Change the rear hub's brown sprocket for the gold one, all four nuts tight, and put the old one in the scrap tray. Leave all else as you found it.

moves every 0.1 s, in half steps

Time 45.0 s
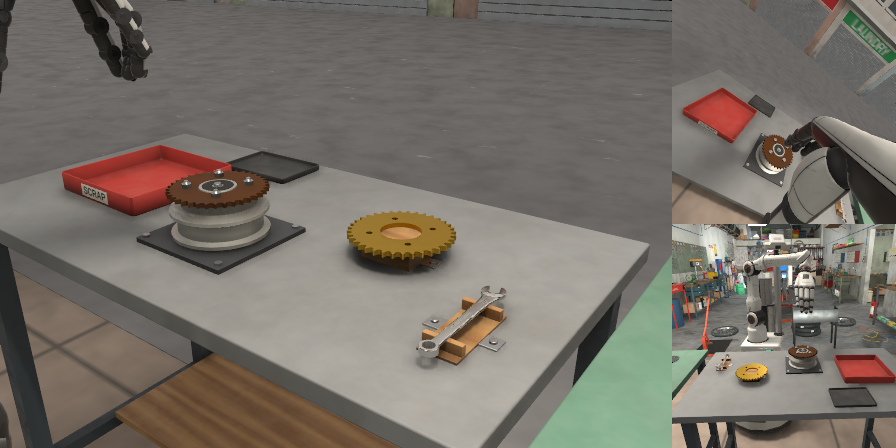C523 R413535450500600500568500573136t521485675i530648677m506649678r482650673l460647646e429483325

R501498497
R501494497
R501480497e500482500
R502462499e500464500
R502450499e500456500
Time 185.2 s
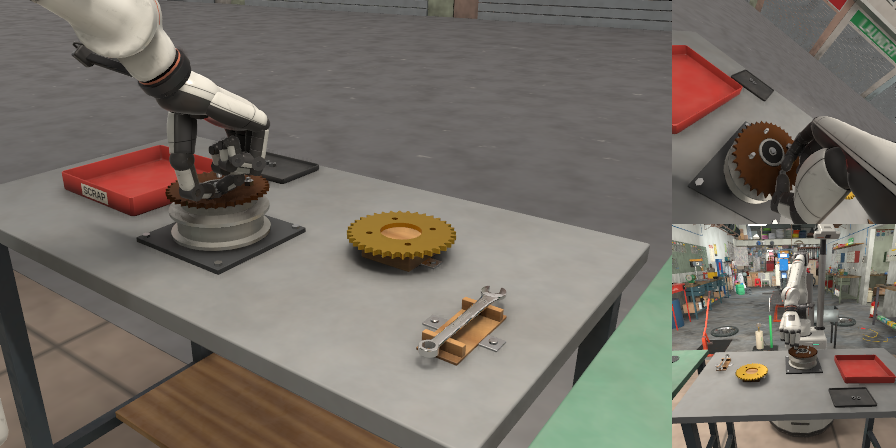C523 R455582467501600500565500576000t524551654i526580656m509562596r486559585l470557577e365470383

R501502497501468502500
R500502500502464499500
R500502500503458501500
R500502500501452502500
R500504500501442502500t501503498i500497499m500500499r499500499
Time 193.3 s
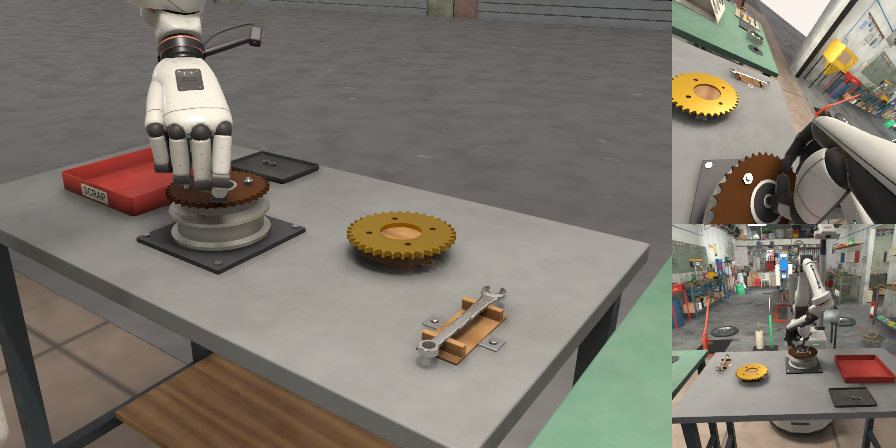C523 R454582467500600501538501408000t524551654i526580656m509562596r486559586l470557577e387477414

R501500496499390498500
R503500497499392498500
R503500497501398497500
R501500497503404497500
R501500497504412499500
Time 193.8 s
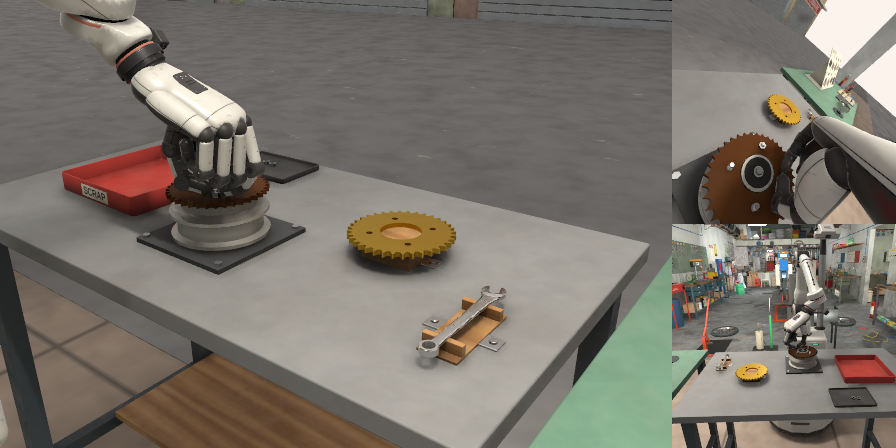C523 R454582467499600500596501473000t524550654i526580656m509562596r486559585l470557577e372470391

R501500497502418499500
R501502497502430499500
R499502498502440499500
R501500497504452499500
R501500497504462499500
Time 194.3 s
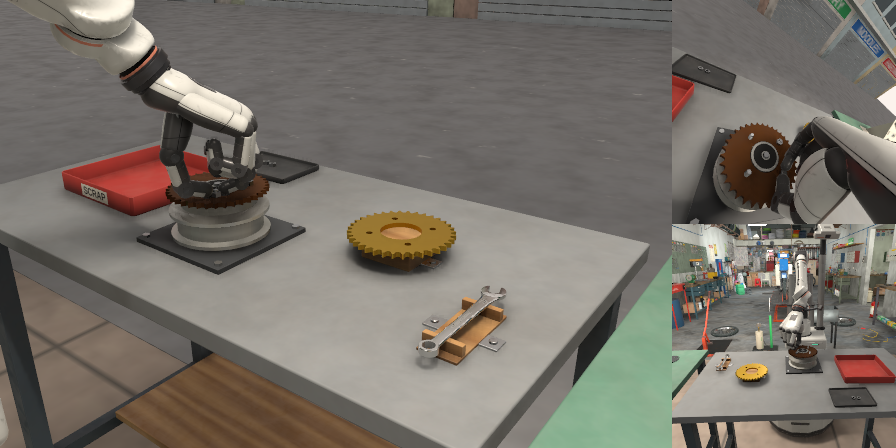C523 R455582467500600500590500544000t524551654i526580656m509562596r486559585l470557577e365470381

R501502497502468499500
R501502497502472499500
R501502497503474501500
R502502499503476501500
R502502499500476500500
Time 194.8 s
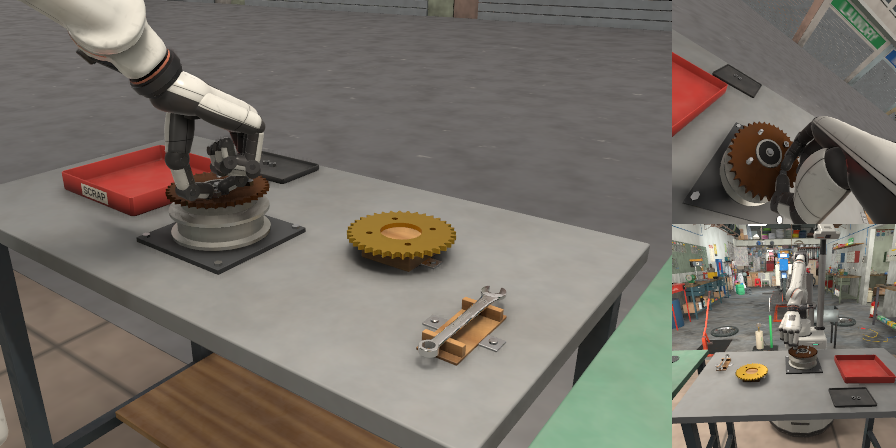C523 R455582467501600501575499566000t525551654i526580656m509562596r486559585l470557577e364470382

R502502499500474500500
R502502499501474502500
R502502499501472502500
R500502500503468501500
R500500500503464501500
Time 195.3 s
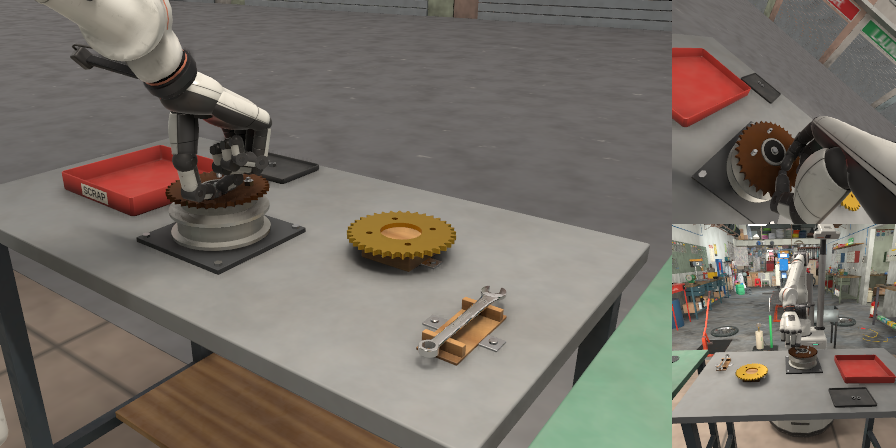C523 R456582467501600500557500582000t525551654i526580656m509562596r486559585l470557577e366470384

R500502500501456502500
R502502499501450502500
R503502501501442502500
R501502502501434502500
R501502502501424504500
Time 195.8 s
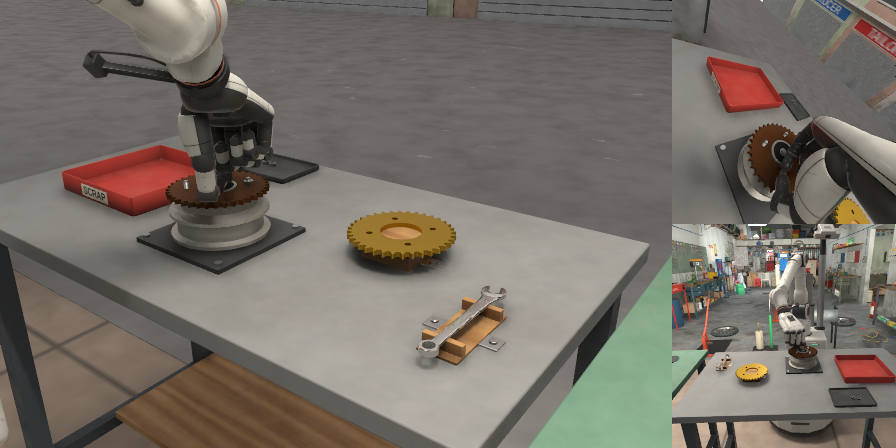C523 R456582468502600500513500599000t525551654i526580657m509562596r486559585l470557577e377470390

R501502502501416504500
R501502502499410503500
R499502503499404503500
R498502501499416504500
R500504500498438505500
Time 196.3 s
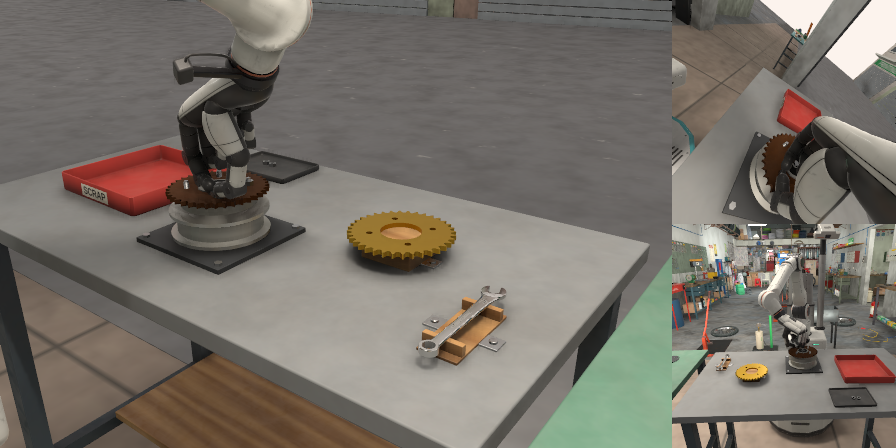C523 R455582469502600501431501572000t525551654i526581657m509562596r486559585l470557577e398476401

R500504500498464505500
R500504500497486503500
hold
hold
R499500498501500502500t500502499i500498499
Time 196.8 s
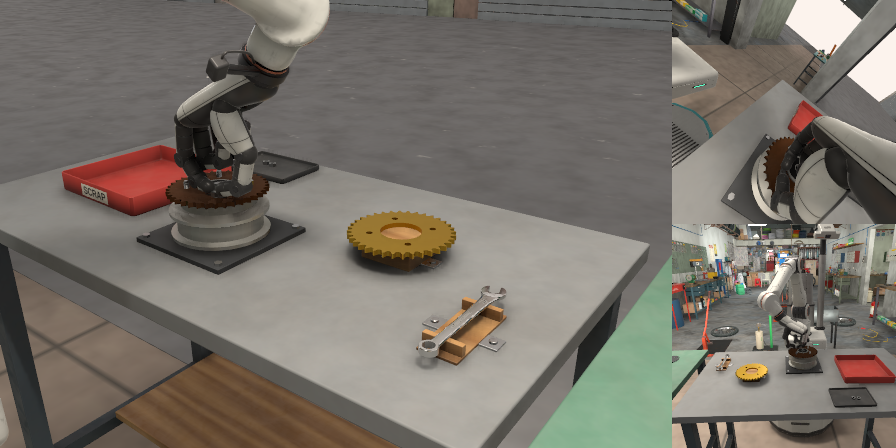C523 R455582469501600500420501560000t525551654i526581657m509562596r486559585l470557577e402479405

Rt500501500i500499500
R499500498500502500500t500499500i500501500
Rt500498500i500501500
Rt500497500i500502500
R499500498500504500500t500497500i500503500
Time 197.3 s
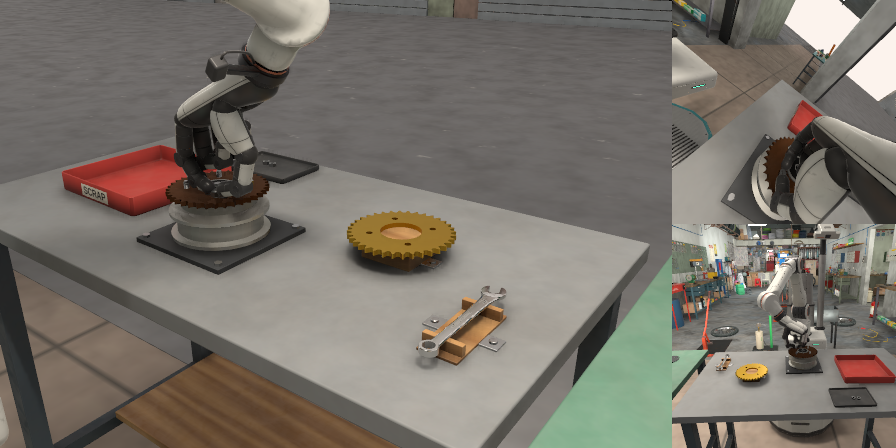C523 R455582469501600500420500561002t525549654i526582657m509562596r486559585l470557577e402479404

R499498498500522500500t500497500i499505500
R499498498500544500500
R501498497502572499500m500500504r500500503l500499502
R501496496502594499500m500500506
R500496494501598497500m500500503l500500502
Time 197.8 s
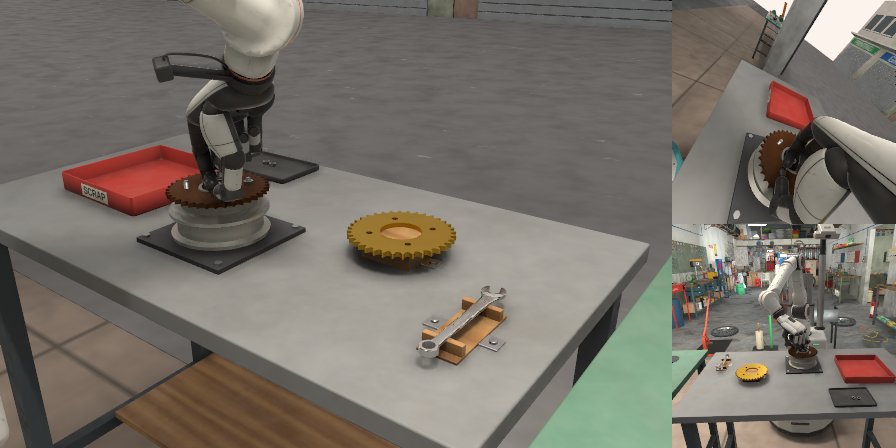C523 R456582468499600499462500592007t525546654i525587656m509562599r486559588l469556579e391474397

R500496494503594497500i500501500m500500502r500499503l501500502
R498498494503586497500l501500502
R498498494501576496500
R499498496501564496500
R499498498501554496500l500500501
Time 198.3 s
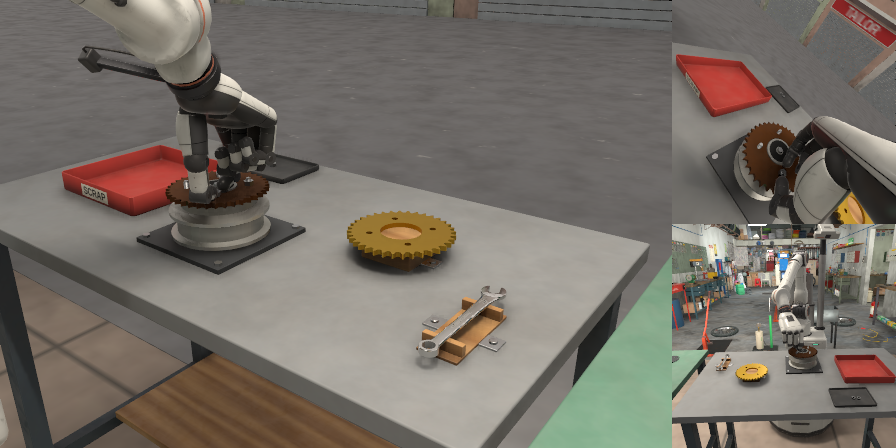C523 R456582467499600500536500593007t525546654i525588656m509562601r486558591l470556581e371470387

R499498498501546496500m500500501
R497496499501540497500
R497498499499534498500m499500502r500500501l500499501
R497498499499532498500m499500502r500500502l500499502
R498498501499530498500m500500503r499500502
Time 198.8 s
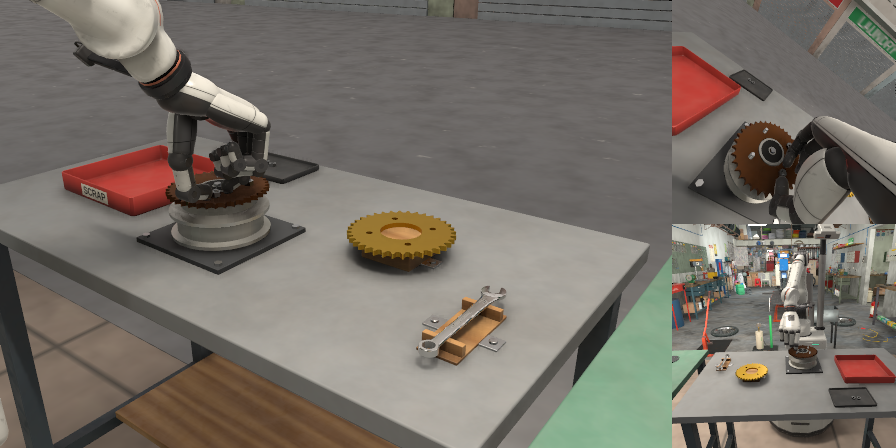C523 R455582467499600501568500573007t525546654i525588656m509562603r486557592l469556583e365470382

R500498500499526498500m500500502r499500502l501500502
R499500498499526498500i500499500
R497500499499528498500
R497498499498530501500t500499501
R499498498498534501500
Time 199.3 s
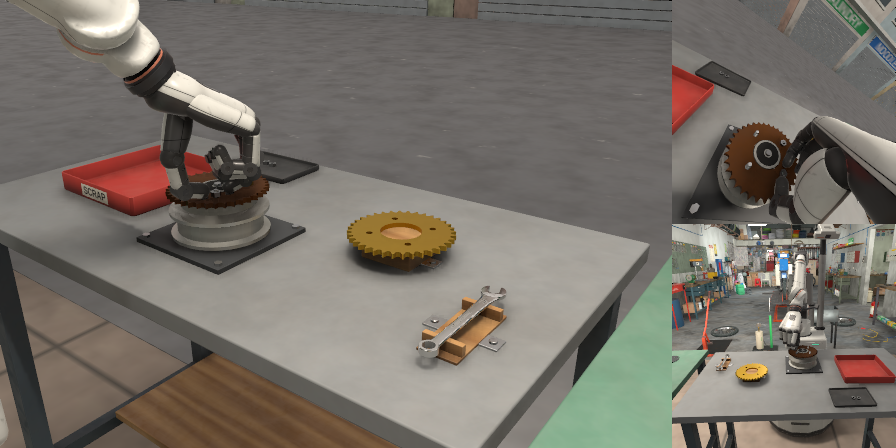C523 R455582467500600501586500552007t525546654i525588657m509562605r486557594l470555585e364470381

R499498498499540498500m500500501
R499498498499544498500
R499500498498556501500
R499500498498570501500
R498500501497582499500
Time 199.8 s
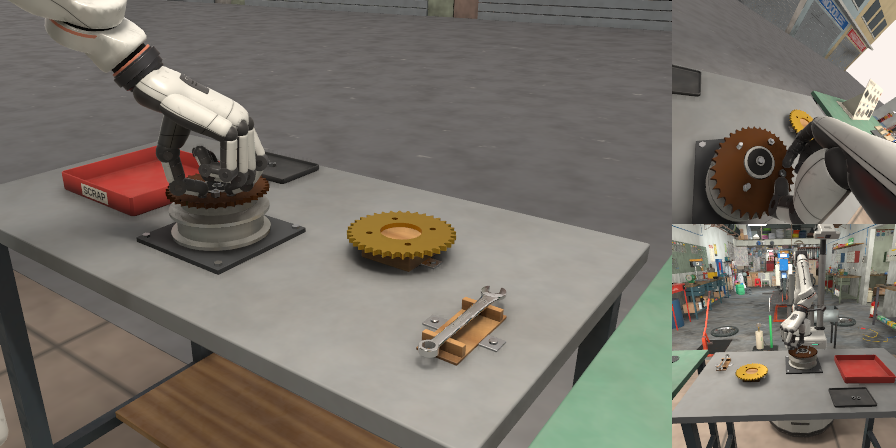C523 R455582467500600502600500505008t525545655i525588657m509561605r486557594l470555585e368470384

R496500501497592499500
R496502501496596501500
R496502501497602503500
R496502501497606503500
R496502501497606503500
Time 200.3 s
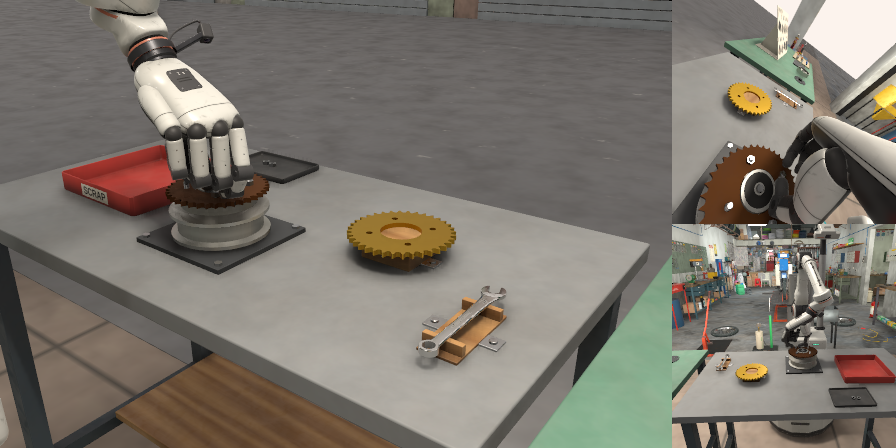C523 R454581467502600502571500429008t525545655i525588657m509561605r486557594l470555585e381474407

R496504501499608504500
R496504501499608504500
R496502501499606504500
R499502503501606504500
R499502503501606504500
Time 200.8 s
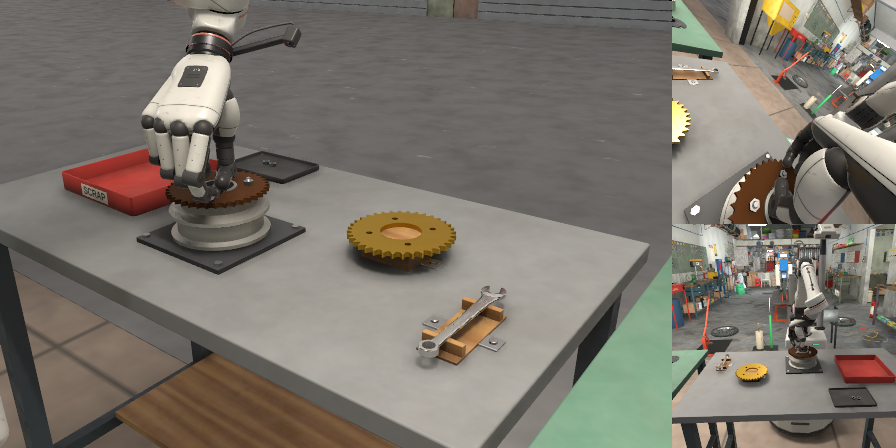C523 R454582468503600500466501406008t525545655i525588657m509561605r486557594l470555585e398484423

R499500503502606506500
R501498502503600503500
R500498500503578503500
R498498501505550502500
R500498500505524502500
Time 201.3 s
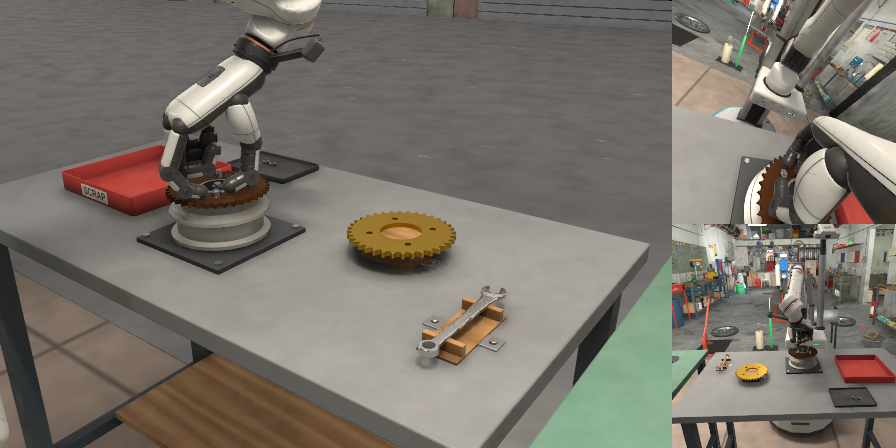C523 R454582468501600498409501458008t525545655i525588657m509561605r486557594l470555585e408488421

hold
hold
hold
R497498499500486500500
R497498499500468500500
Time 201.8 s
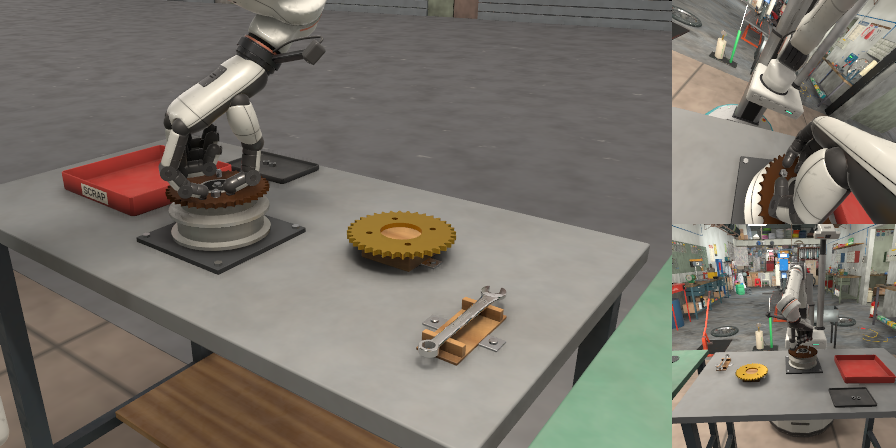C523 R454582468500600500410500456008t525545655i525588657m509561605r486557594l470555585e408488421

R497498499500450500500
R497498497500438500500
R497498497500444500500
R497500499499458498500
R497500499497478499500
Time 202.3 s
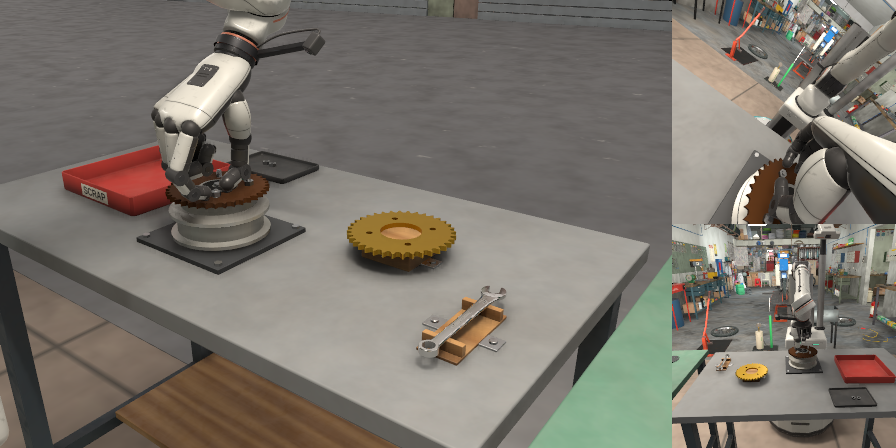C523 R454582468500600501440501420008t525545655i525588657m509561605r486557594l470555585e403486424

hold
hold
R499500498500500500500
Rt500503500i500497500
R499500498t499505500i500495500
R499502498i500495500
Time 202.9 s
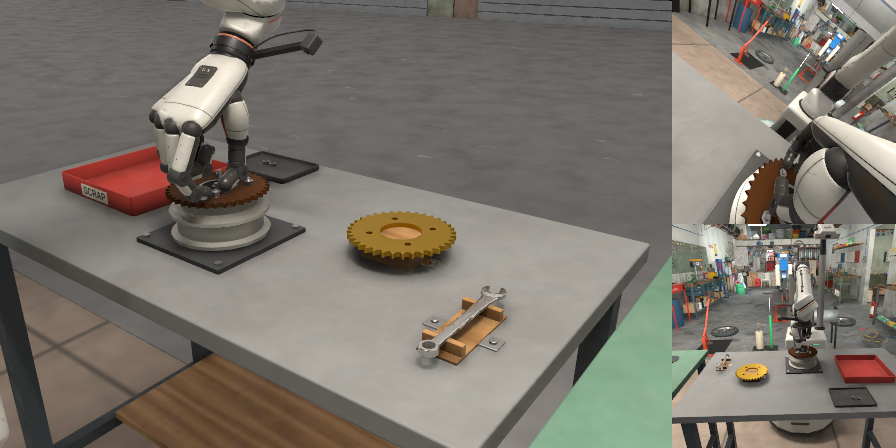C523 R453582468501600500443501418004t525548655i525586657m509561605r486557594l470555585e403487424

R499502496500498500500t500504500i501495500
Rt500503500i500495500
R501500497t500498499i500495500
R501500497500496500500t501500499i500499500
R499500498500478500500t501502498i501498498m500500498r500500498l500500498
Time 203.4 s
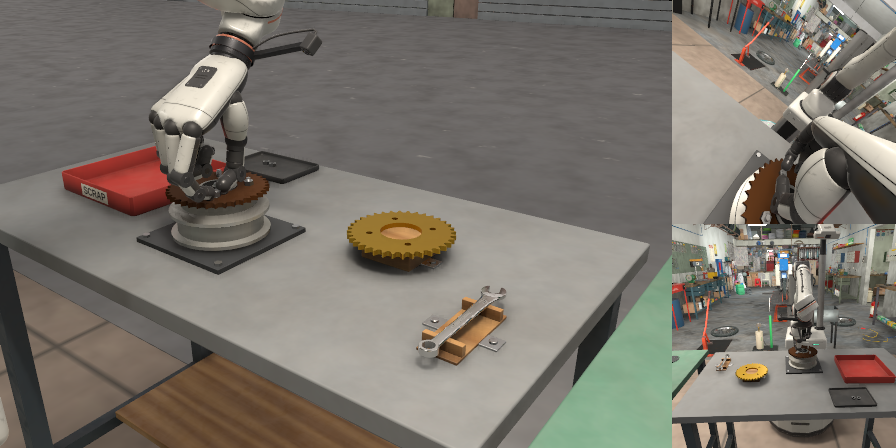C523 R453582468500600500444500417000t524549655i526581657m509561605r486557594l470555585e403487424

R499500498500456500500t501505498i501496497m500499495r500500496l501500496
R501500496500428500500t501505498r500500496
R501498496502406499500t500505498i500495498m500500495r500500496l501501496
R501498496500394500500m500500495r500500496l501501496
R501498496499394498500r500501496
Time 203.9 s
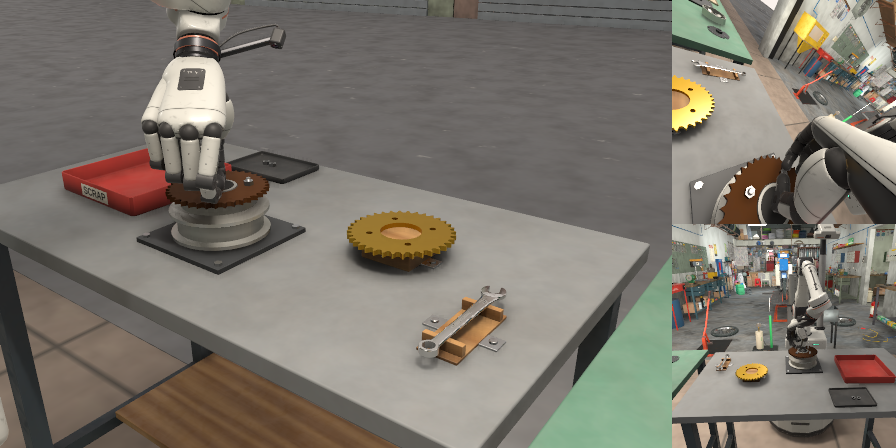C523 R453582468500600501511501401000t524552653i526580656m509561599r486557588l470556579e391480419

R502498495499392498500t501504499i501495498m500500496r500501496l500501497
R502498495499394498500m500500496r500501496l500501497
R503498497501396497500
R503498497501396497500m500501496r500501496l500501497
R503498497502400499500
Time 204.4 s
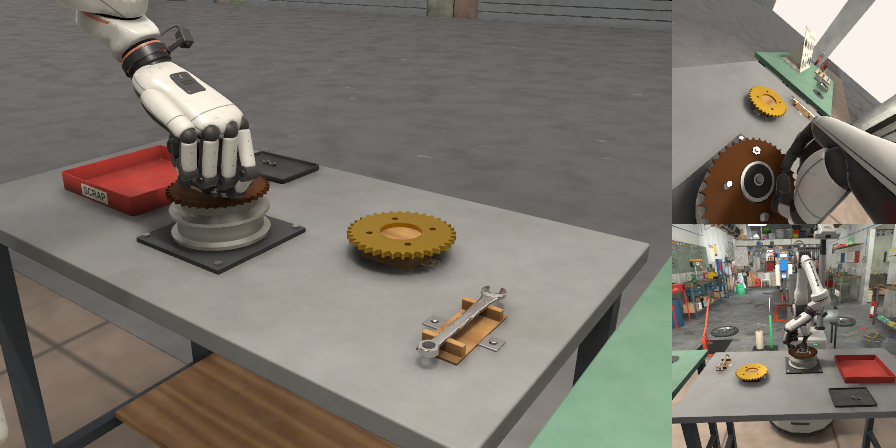C523 R454582467500600500590500457000t524551654i526580656m509561593r486558582l469558575e376471397

R502498499502404499500
R502498499504416499500m500502498r499502498l500501499
R502498499504428499500
R502500499504440499500
R502500499502452499500
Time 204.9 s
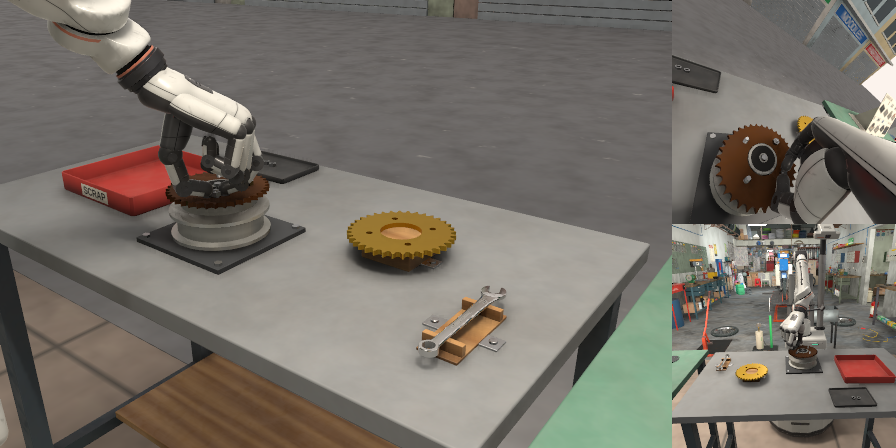C523 R455582467500600500595500532000t524551654i526580656m509564589r485560580l469559572e366470382

R502498499502460499500
R502498499502466499500
R502500499502470499500
R500500500502474499500t501506498r500501500
R500500500502476499500
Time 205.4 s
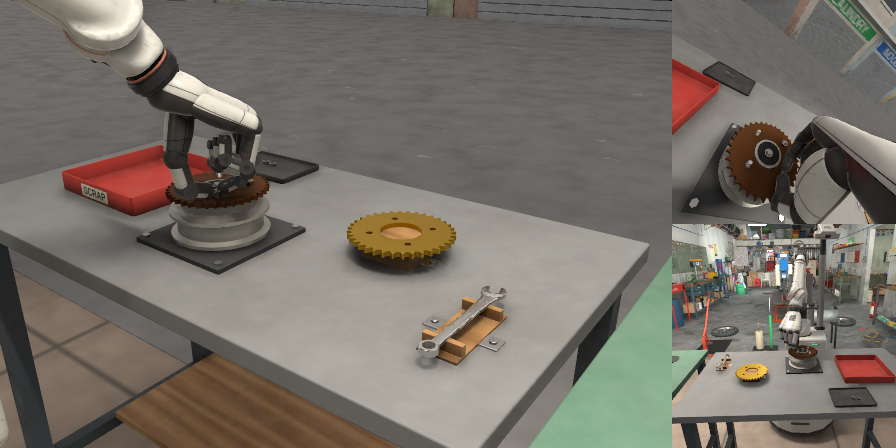C523 R455582467500600500579500561000t524551654i526580656m509564589r485560579l469559572e364470381

R502500499502476499500
R502500499501476502500
R500500500501476502500
R500500500500474500500
R500500500500470500500
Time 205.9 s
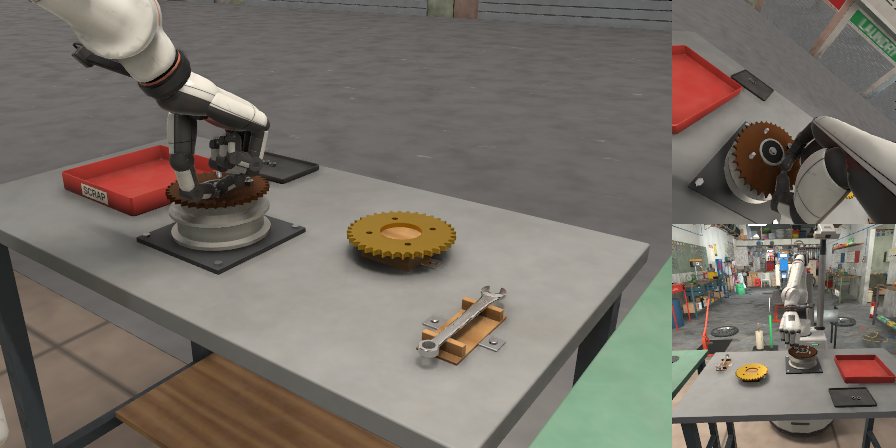C523 R455582467501600500563499578000t525552654i526580656m509564589r486561580l469559572e365470383

R500500500501466502500
R500500500503462501500
R500500500502458499500
R501500502500452500500
R501500502501454502500
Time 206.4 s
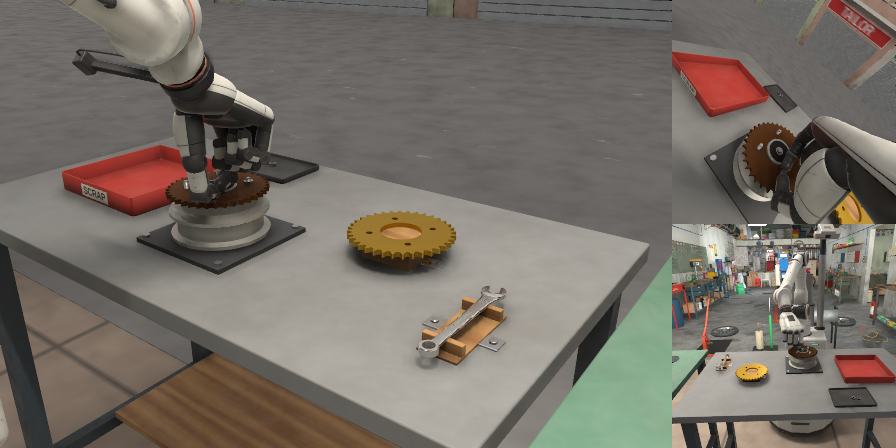C523 R456582468501600500529499596000t525551654i526580656m509564589r486561580l469559572e372470387

R502500499501464502500
R500500500501478502500
hold
Rt500505497i500496499
Rt500503498i500498500m500500502r500500501l501499501
Rr500499502l501499502
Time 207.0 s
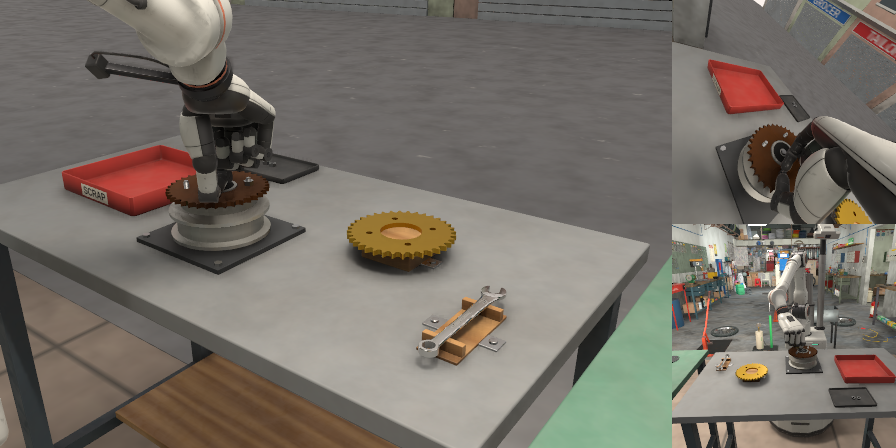C523 R456582468500600501512499599000t525551654i526580656m509564590r486561580l469559573e376470390

R500498500t500501500i500499500m500500501r500500501l500500501
R499496498t500500501i500500499m500500499r500500499l500501499
Rt500499500i500501499r500501498
R499498498500502500500t500498500i500502499
R500500500i500503500
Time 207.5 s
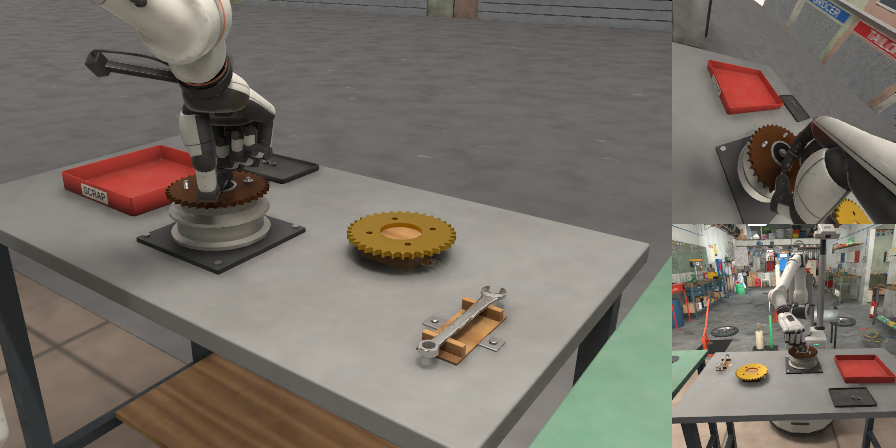C523 R456581468500600501513499599001t525550655i526581656m509564590r486561580l468560572e376470389

R500500500500502500500t500496500i499505500r500500501l500500501
R499500498500512500500i499505501m500498507r500498506l500500504
R499498498500524500500m500498510r500498505l501497507
R499498496499538498500m500498511r500497509l502495506
R499498496499548498500i500501500m500500504r500498507l501497506
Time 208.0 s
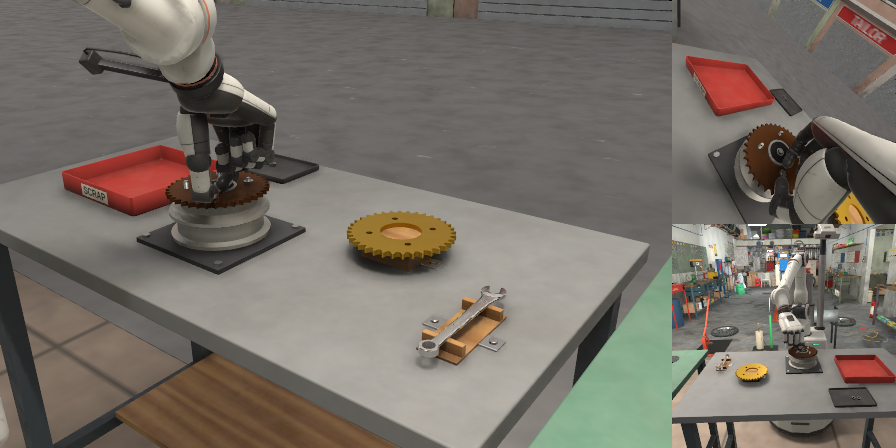C523 R456582468500600501530499595007t525546655i525587657m509561599r486558586l469557579e372470387

R497498497500548500500m500500503r500499507l501499505
R499498498499544498500m500500503r500500503
R499498498499538498500r500500502l501500502
R499498498499534498500m499500503r500500501
R499500498499530498500m499501502l500500501
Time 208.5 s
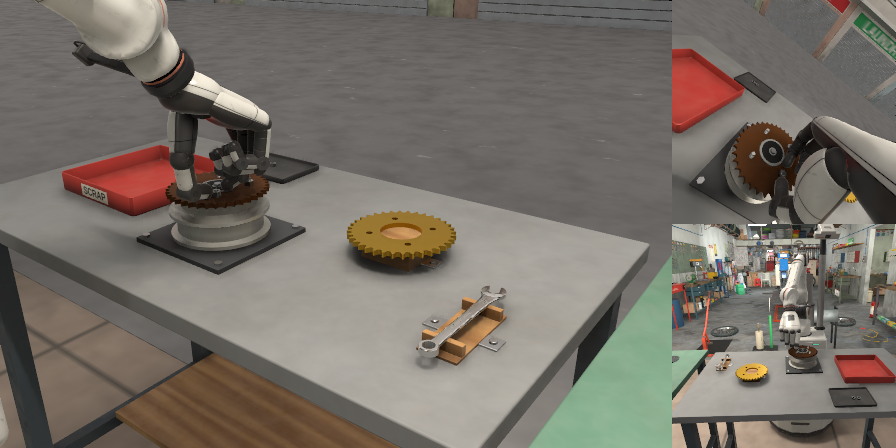C523 R455581467500600501563499578007t525546655i525588656m509561603r486557593l470555584e365470383

R499498498499526498500
R499498498499526498500m500501501
R499500498499526498500
R497500499498528501500
R497498499498530501500
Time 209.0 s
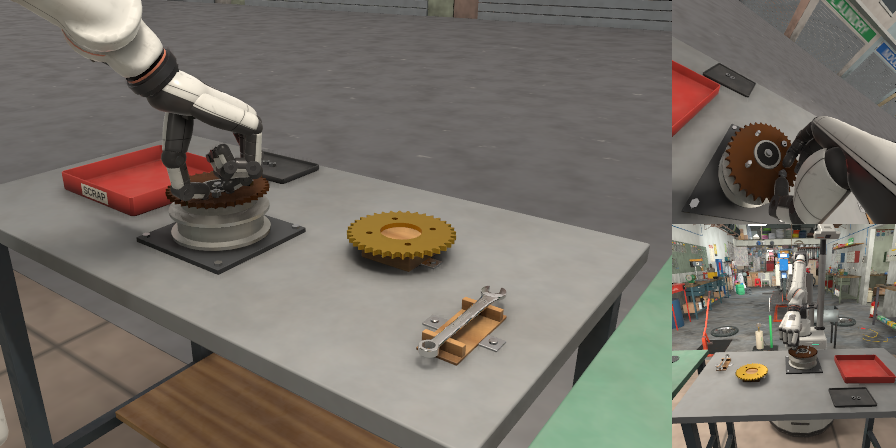C523 R455581467500600501581499559008t525546655i525588657m509562605r486557593l469555584e364470381

R499498498499532498500
R499500498499536498500
R499500498498546501500
R499500498498554501500
R499500498497566499500
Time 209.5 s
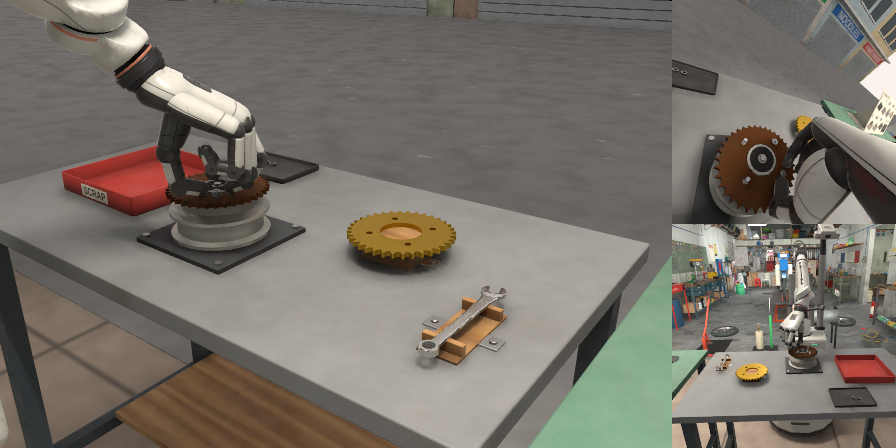C523 R455581467500600502598500520008t525546655i525588657m509562605r486557593l469555584e366470382

R497500499497582499500
R498500501498596501500
R496502501498600501500
R496502501497602503500
R496504501497604503500
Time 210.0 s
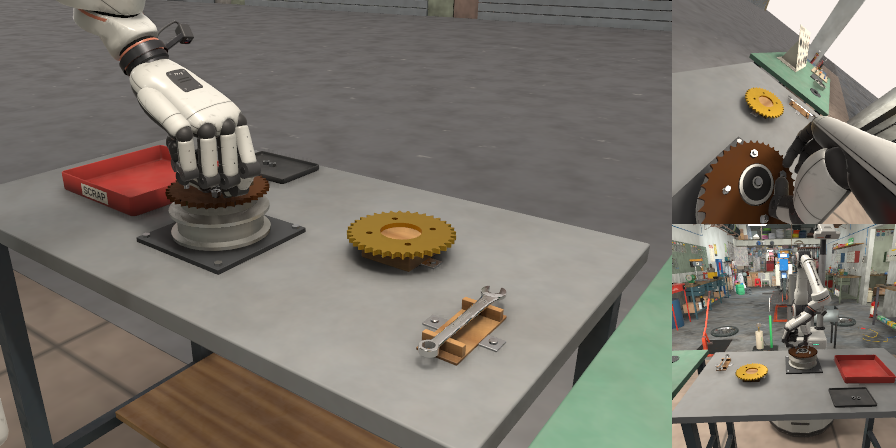C523 R454581467502600503578500437008t525546655i525588657m509562605r486557593l469555584e378472402

R496504501498604505500
R494504502498606505500
R496502501498596505500
R496502501499576504500
R497502499499550504500
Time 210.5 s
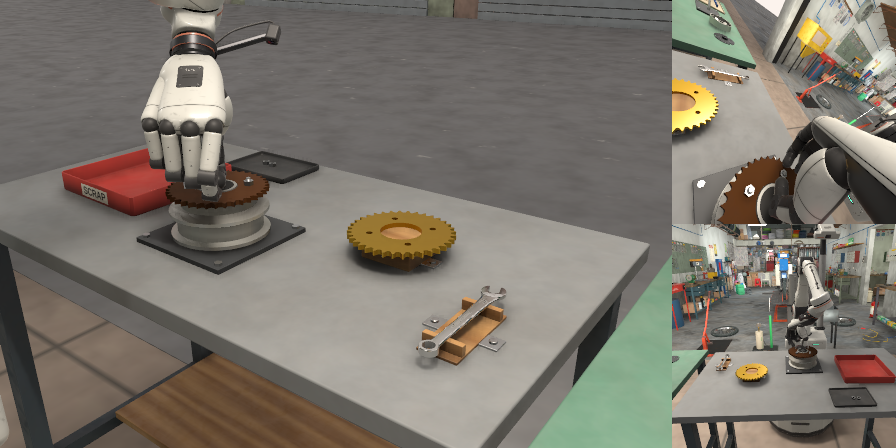C523 R454581468502600501499501400008t525546655i525588657m509562605r486557593l469555584e393481421

R497502499501524502500
R497500499501506502500
hold
hold
R501502497t499504500i500496500
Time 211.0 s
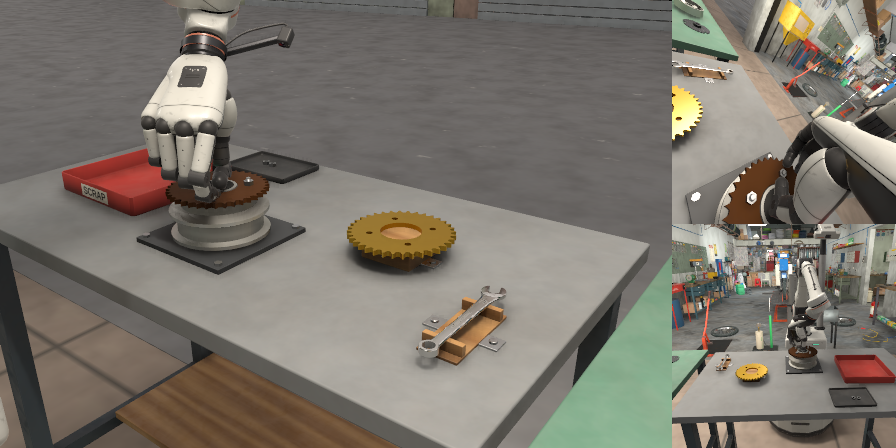C523 R453582468501600500489500401008t525546655i525588657m509562605r486557593l469555584e395482422

Rt500505500i501495500
R499502496500498500500
Rt500503500i500495500
Rt500498500i500495500
R499500498500494500500i500495500
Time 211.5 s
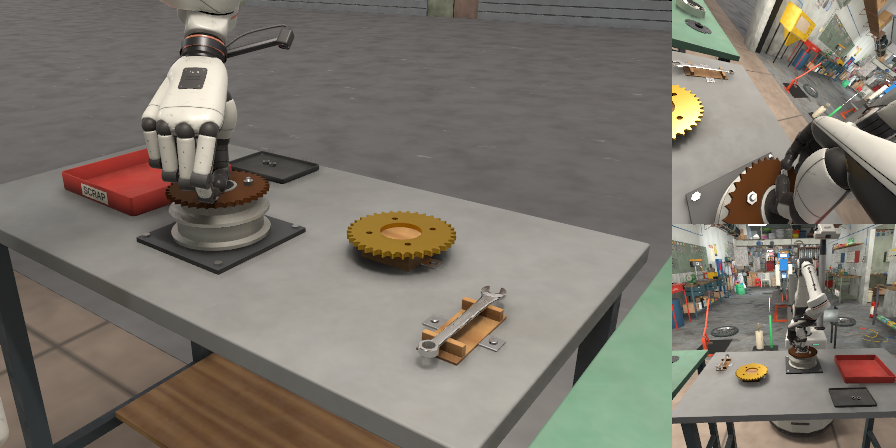C523 R453582468501600500489500401000t525550655i526582657m509562605r486557593l469555584e395482422

R499500498500478500500t500500499i500499499
R499500498500456500500t500503498i500498498m500500498r500500498l501500498
R501500497500426500500t501506498i501496498m500500495r500500496l501501496
R501498496502402499500i501495498r500500496
R501496496502394499500m500500495r500500496l501501496
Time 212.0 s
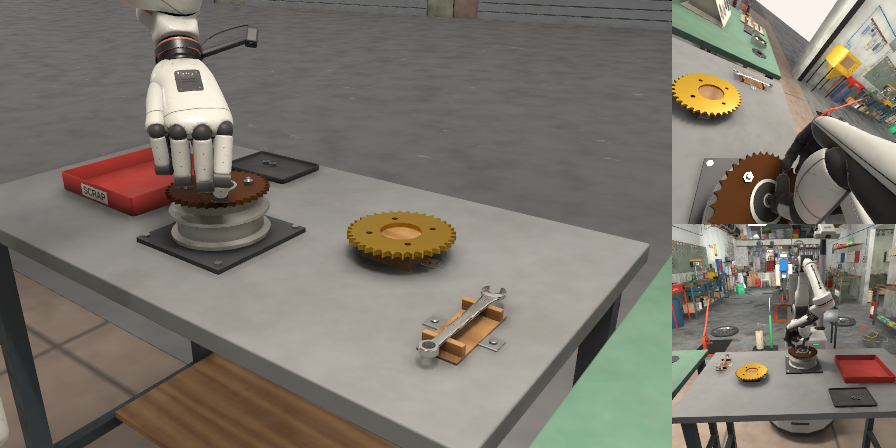C523 R454582467500600501542501409000t525551654i526580656m509562601r486557590l470556581e386476414

R501496497500392500500t500505499i500495498m500500496r500500496l501501497
R501498497499396498500m500500496r500500496l501501497
R501498497501398497500i501495498m500500496r500501496l500501497
R501498497504400499500t501505498m500500496r499501496l500501497
R501498497504404499500m500500496r499501496l500501497
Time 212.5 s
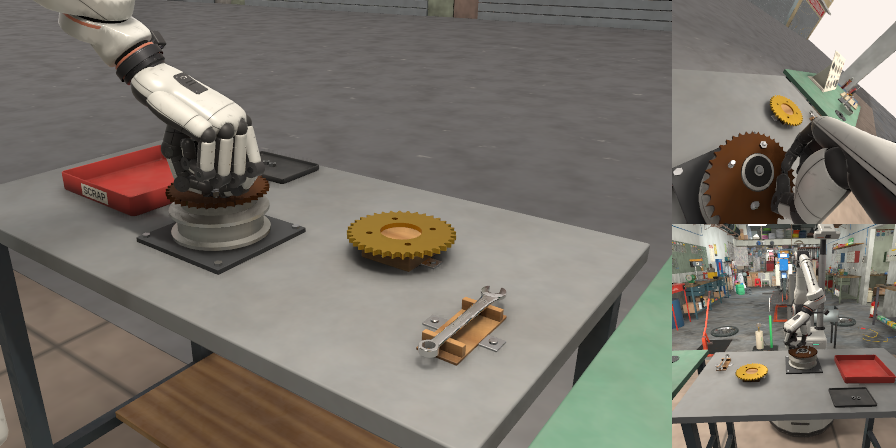C523 R454582467499600500599501485000t524551654i526580656m509562595r486558584l470558576e372470390

R501498497504420499500m500500496r499501496l500501497
R501498497502432499500
R502498499502446499500m500501497r500502498l500501498
R501498497504456499500
R501498497504462499500
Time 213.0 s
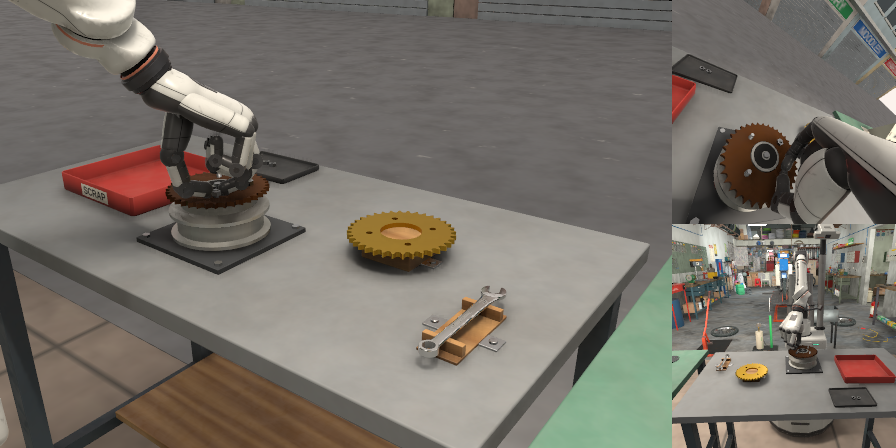C523 R455582467499600500589501545000t524551654i526580656m509563589r486560580l469559572e365470381

R501498497504468499500m500501499r499502499
R502500499502472499500
R502500499502474499500
R502498499502476499500
R501498497501476502500
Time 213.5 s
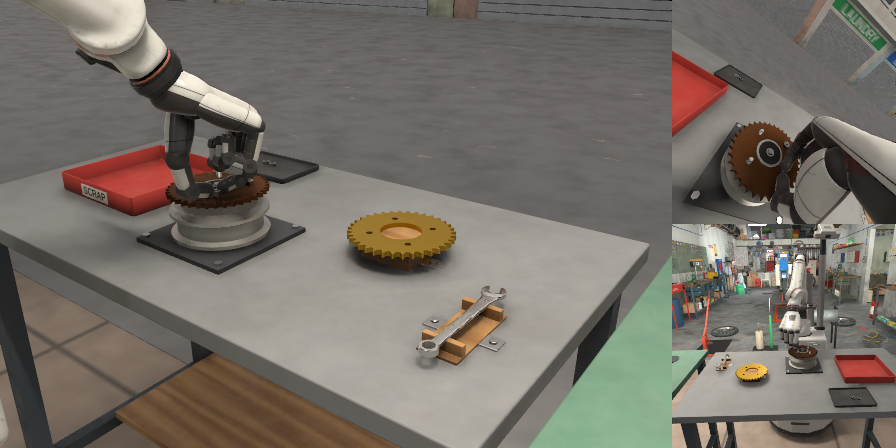C523 R455582467501600500575499566000t525551654i526580656m509564589r485561579l469560572e364470381

R502500499501474502500
R500500500503472501500
R500500500502470499500
R502500499500468500500
R502500499501462502500
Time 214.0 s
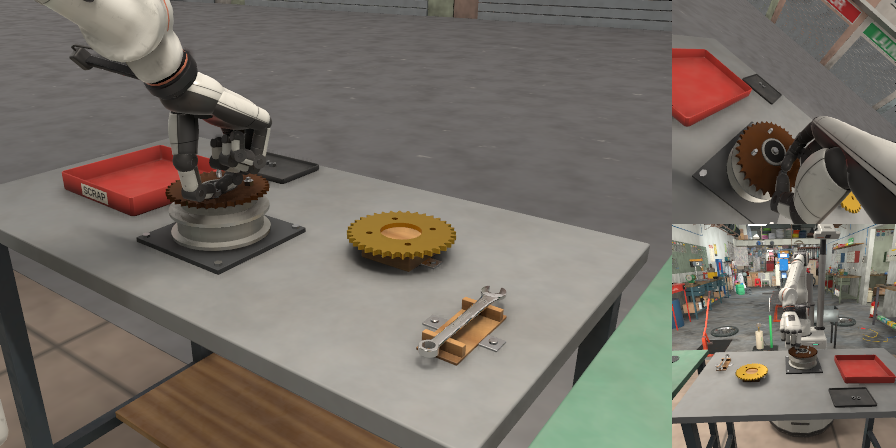C523 R456582467501600500553500585000t525551654i526580656m509564589r485561579l469560572e367470384

R500500500503456501500
R501500502503448501500
R501500502501440502500
R501500502501430502500
R501500502501422502500
